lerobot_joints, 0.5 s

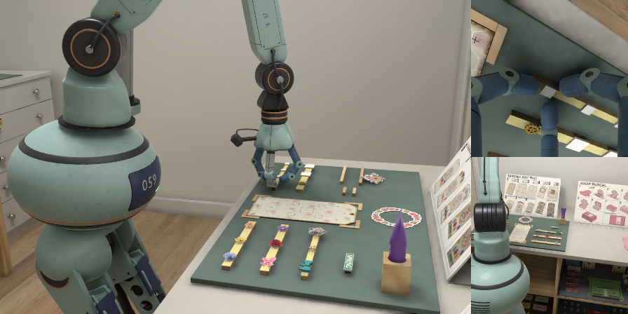R joints -19 36 127 -9 11 -62, 343 130 22, 0 1 -100, -1 100 1, 22, tips 0 -19 133, 17 10 132, -17 10 132. Torso joints 303. Base. Camera 588 -985 446, -28 91 -30, 96 28 -2
{"j1.pos": -19.4, "j2.pos": 36.3, "j3.pos": 127.5, "j4.pos": -9.2, "j5.pos": 10.5, "j6.pos": -62.1, "grip.pos": 16, "thumb_x.pos": 0.0, "thumb_y.pos": -19.2, "thumb_z.pos": 132.6, "index_x.pos": 16.5, "index_y.pos": 9.7, "index_z.pos": 132.1, "middle_x.pos": -16.5, "middle_y.pos": 9.7, "middle_z.pos": 132.2, "t1.pos": 303.4, "forward.pos": 0.0, "left.pos": 0.0, "turn_left.pos": 0.0}

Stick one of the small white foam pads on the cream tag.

{"j1.pos": -19.4, "j2.pos": 37.1, "j3.pos": 127.0, "j4.pos": -8.8, "j5.pos": 10.6, "j6.pos": -62.5, "grip.pos": 16, "thumb_x.pos": 0.0, "thumb_y.pos": -19.2, "thumb_z.pos": 132.7, "index_x.pos": 16.8, "index_y.pos": 9.7, "index_z.pos": 132.3, "middle_x.pos": -16.8, "middle_y.pos": 9.8, "middle_z.pos": 132.3, "t1.pos": 303.4, "forward.pos": -0.1, "left.pos": 0.2, "turn_left.pos": 0.0}
